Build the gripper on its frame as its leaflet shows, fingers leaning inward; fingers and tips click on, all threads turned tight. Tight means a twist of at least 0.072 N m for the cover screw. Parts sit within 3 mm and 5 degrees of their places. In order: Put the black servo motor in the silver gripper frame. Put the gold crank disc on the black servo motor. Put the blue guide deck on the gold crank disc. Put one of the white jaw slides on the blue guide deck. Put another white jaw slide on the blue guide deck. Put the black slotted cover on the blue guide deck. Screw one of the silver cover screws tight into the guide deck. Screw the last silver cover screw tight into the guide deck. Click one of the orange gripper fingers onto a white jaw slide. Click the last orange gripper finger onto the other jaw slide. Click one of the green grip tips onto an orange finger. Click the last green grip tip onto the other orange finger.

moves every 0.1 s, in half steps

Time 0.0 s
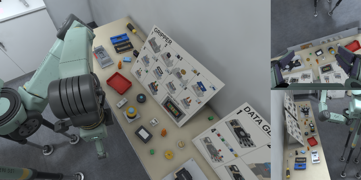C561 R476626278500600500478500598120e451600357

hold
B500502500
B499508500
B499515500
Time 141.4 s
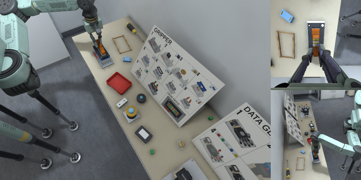C561 R450670420500600500413499451017e361623422

R500494500
hold
R500494500
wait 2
R500494500500500500521
hold
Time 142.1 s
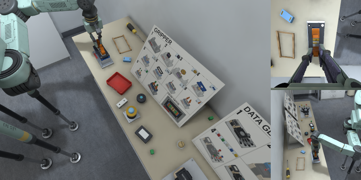C561 R450669420500600500413499451018e361622422

hold
hold
hold
hold
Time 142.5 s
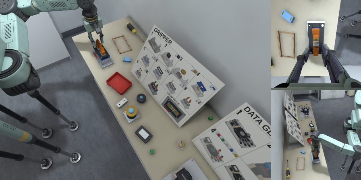C561 R450669420500600500413499451038e361622422

R500492500
R500476500
R501448496500498500500
R503418491
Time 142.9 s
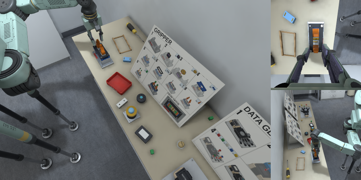C561 R450663419500600500413499450038e361619421

R516410468500492500500
R531428435500484500500
R546462406500478500500
R551498391500474500500
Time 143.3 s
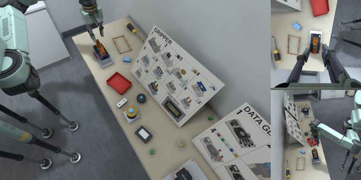C561 R456648407500600500419500441038e369608420

R553522385500472500500
R554530384498472499500e582488503
R556530384498472499500e593498503
R554530388498472499500e604514502
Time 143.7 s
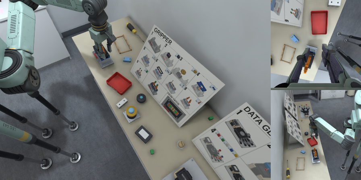C561 R468653382499600500433500426038e387604419

R556530384498472499500e611510494
R556532384498472499500e620518487
R553530385499474497500e618516476
R555530386499472497500e623526467
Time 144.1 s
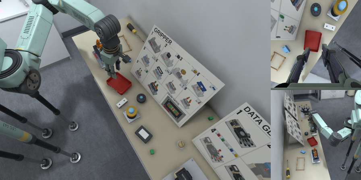C561 R478659361499600500448500415038e412606417

R556530384500472500500e621518455
R556532384498472499500e612504441
R555530386499474497500e602502433
R556530384499472497500e608528427
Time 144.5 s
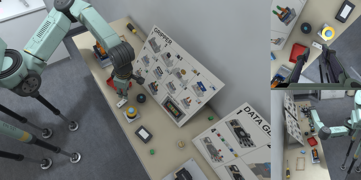C561 R492666333499600500469500405038e437608404

R554530388498472499500e597528423
R555530386498472499500e586514412
R555528386499472497500
R556530384499472497500
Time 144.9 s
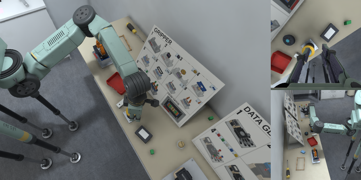C561 R504672308499600500489500401038e457612385

R554532388501474498500
R554530390499474497500
R552530394499474497500
R547532409499478497500
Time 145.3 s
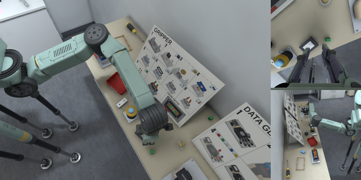C561 R515679284499600500509500400038e470615362

R536534432499484497500
R523534462499490497500
R511526487
R503516499
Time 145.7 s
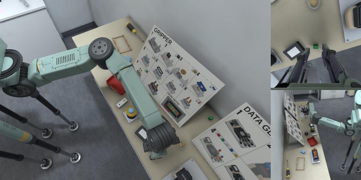C561 R520685274500600500517500402038e473620351

R500508500
hold
hold
hold
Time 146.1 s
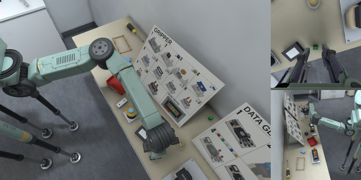C561 R520686274500600500517500402038e473620351

R502516501500498500494
R501532503500496500500
R501536503
R499532502
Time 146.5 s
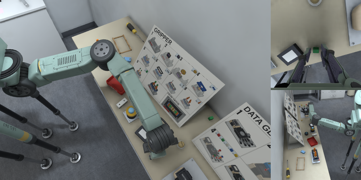C561 R521692275500600500519500402032e474622352

R498520499
hold
hold
hold
R500500500500500500476
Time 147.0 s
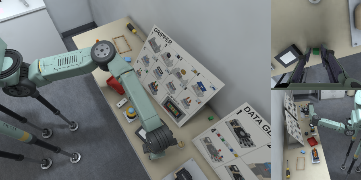C561 R520694275500600500519500402032e474624352

hold
hold
hold
hold
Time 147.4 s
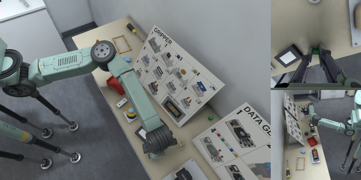C561 R520694275500600500519500402018e474624352

hold
hold
hold
R500490500
R500474500
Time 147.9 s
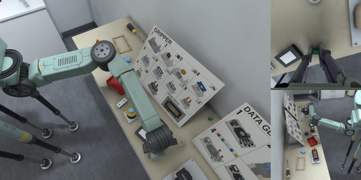C561 R520693274500600500519500402018e474623352

R494450515500494500500
R484426537500486500500
R469426565500476500500
R455444592499466502500
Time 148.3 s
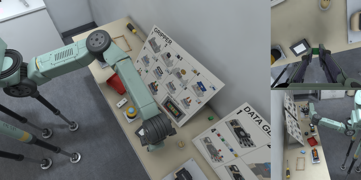C561 R517680282501600500529499404018e470615360

R447462613501458503500e449464609
R443474620501456503500e445488614
R444480616501456503500e440502610
R445480620501454503500e429498606
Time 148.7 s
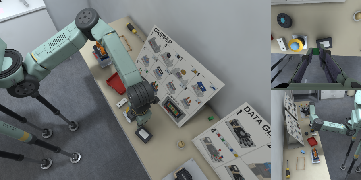C561 R505673306501600500557499418018e457611384

R445480618501456503500
R443480620501456503500e416508595
R443480620501454503500e411520591
R445480620499454502500
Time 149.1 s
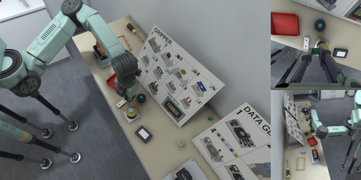C561 R493669332501600500581499441018e439611405

R443480620499454502500
R443480618501456503500
R443480618501456503500
R445480620501456503500e381502539
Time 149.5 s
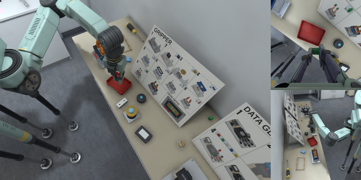C561 R480664357501600500596499471018e413610418

R443478620499454502500
R443480620499454502500
R442480621501454503500
R445480620501456503500
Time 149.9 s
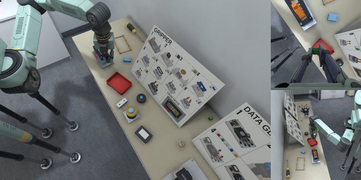C561 R468659383500600500600500505018e387610422

R445480618502456501500
R445480618502456501500e407488485
R449482609500458500500
R451488603500462500500
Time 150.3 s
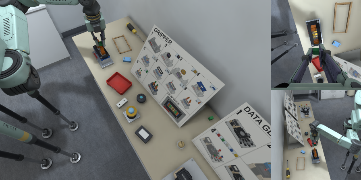C561 R456655408500600499593500536018e367609419

R463500578502472501500
R478516547502482501500
R491520518502492501500
R498514506
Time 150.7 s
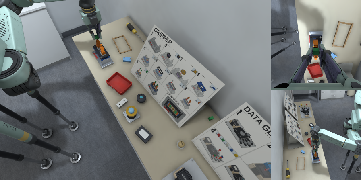C561 R450657419500600500587500550018e361610418

R499506502
hold
hold
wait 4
R500502500498498499500
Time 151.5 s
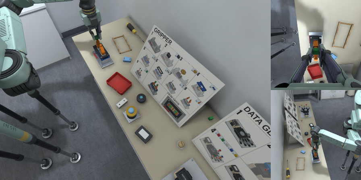C561 R450658419500600500587500550018e361611418

R500504500
R500506500
R500506500
R500508500
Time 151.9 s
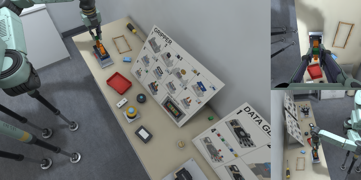C561 R450659419500600499586500550018e360611418

R500508500
R500506500
hold
hold
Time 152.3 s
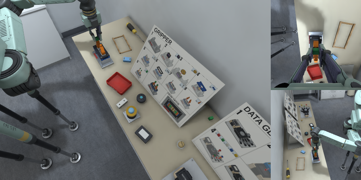C561 R450660419501600499586500550018e360612418

R500506500
R500512500502500501500
R500516500
R500518500
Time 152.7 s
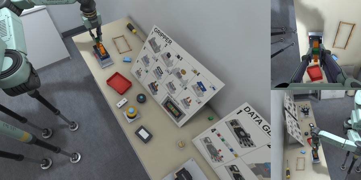C561 R450662419500600500586499550018e360612419

R499518502
R499520502
R500518500
hold
hold
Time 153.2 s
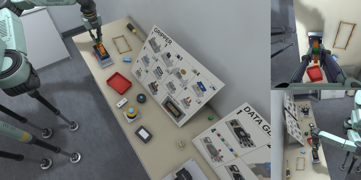C561 R450663419501600500586499550018e360613419

R500508500
R500504500
R499500502
R499496502
R500496500
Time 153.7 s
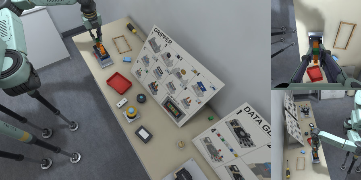C561 R450663419500600500586500550018e360612419

hold
hold
R500498500500500500510
hold
hold
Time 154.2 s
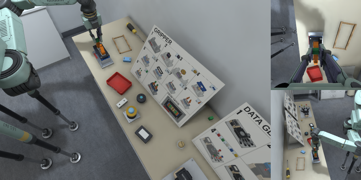C561 R450663419500600500586500550022e360612419

hold
hold
hold
R500492500
R500478500
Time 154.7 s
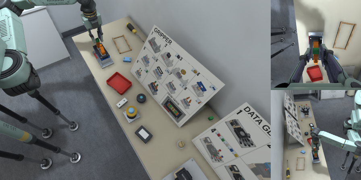C561 R450662419500600500586500550028e360612419

R500454500
R500430500
R500428500e509474493
R500446500
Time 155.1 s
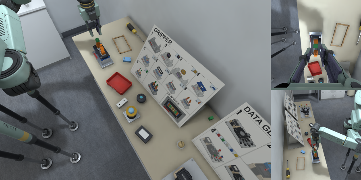C561 R450649419500600500586499550028e361607417

R500470500
R500488500
hold
hold
hold
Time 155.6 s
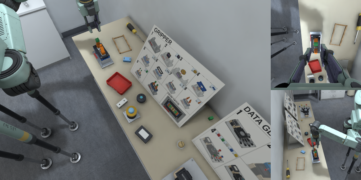C561 R450645419500600500586500550028e362605416

Re505516508
Re510528514
hold
hold
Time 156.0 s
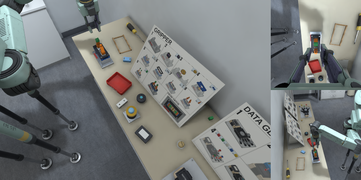C561 R450645419500600500586500550028e363609418

hold
hold
B501497501
B502493503
B503489505
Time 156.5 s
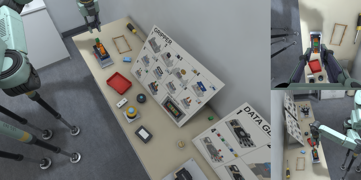C561 R450645419500600500586500551028e363609417

B505485507
B506480509
B507477510
B508474511
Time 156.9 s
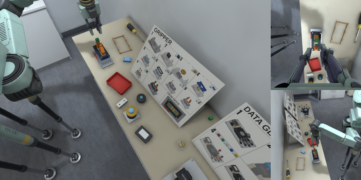C561 R452645414500600500585500553028e365609411

R500500500 B510470513
B511467515
B512464516
B512462517
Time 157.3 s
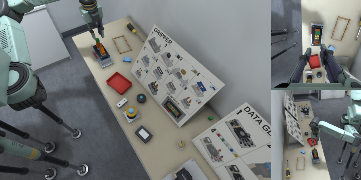C561 R456645407500600500583500556028e369609399

B513460517
B513458518
B514458518
B514458519
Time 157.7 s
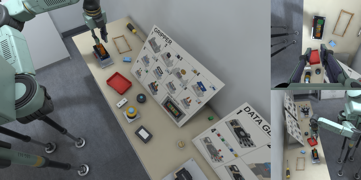C561 R461645397500600500579500561028e375609385

B514457519
B514456520
B514456519
B514457519
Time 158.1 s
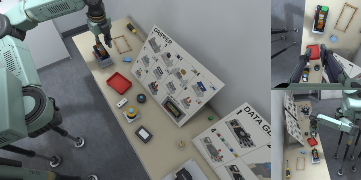C561 R467645388500600500576500565028e381609371

B514459518
B513460518
B512462517
B512464516
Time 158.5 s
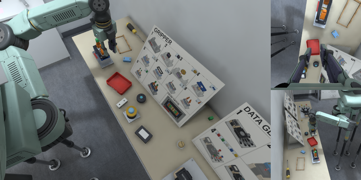C561 R473645379500600500572500569028e388609358

B511468514
B509471513
B508474512
B507477510
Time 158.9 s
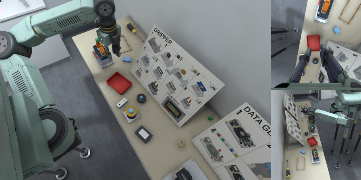C561 R477645373500600500569500572028e394609348

B506480508
B505484507
B504489505
B502494503
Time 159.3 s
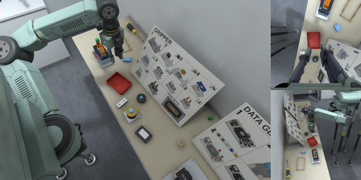C561 R480645370500600500568500574028e397609343

hold
hold
hold
hold
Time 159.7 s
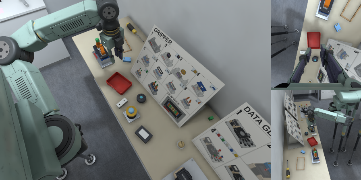C561 R480645370500600500567500574028e397609343

hold
R513498488500502500500
R531494475500504500500
R557488455500506500500
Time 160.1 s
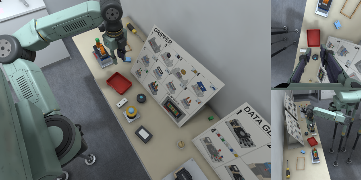C561 R485644366500600500569500573028e399608344

R580484434498508499500
R593482423498510499500e577480529
R600480420498512499500e591486532
R603480417498512499500e601492531
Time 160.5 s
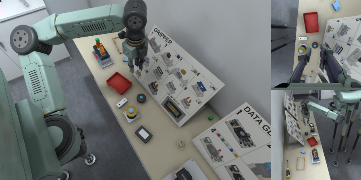C561 R505640350500600499574501567028e415603349

R604478415499512497500e607486523
R602478414499512497500e607476510
R601480418499512497500e608470497
R601480418499512497500e609472489
